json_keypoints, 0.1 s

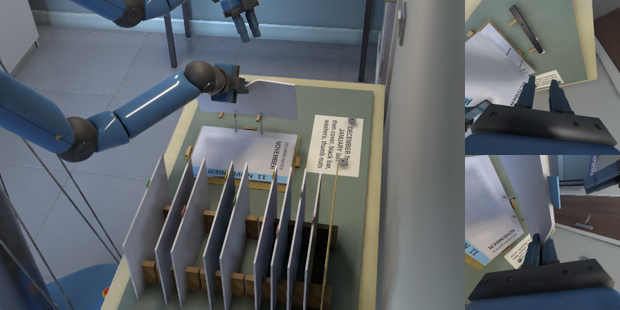R 577 239 240, 40 66 -64, 12 65 75, 8. L 596 482 244, 30 -36 -88, 76 65 0, 30. Base. Camera 651 -1073 1214, -6 73 -68, 100 3 -6
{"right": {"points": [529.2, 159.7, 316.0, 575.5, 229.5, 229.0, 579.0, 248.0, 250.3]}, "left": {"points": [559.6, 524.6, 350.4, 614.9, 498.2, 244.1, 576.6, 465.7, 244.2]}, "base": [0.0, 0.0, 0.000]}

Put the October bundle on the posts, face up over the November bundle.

{"right": {"points": [525.9, 138.8, 305.3, 572.8, 210.6, 220.9, 575.3, 223.7, 235.8]}, "left": {"points": [559.2, 524.4, 350.6, 614.6, 498.1, 244.4, 576.3, 465.5, 244.5]}, "base": [0.0, -0.1, 0.000]}
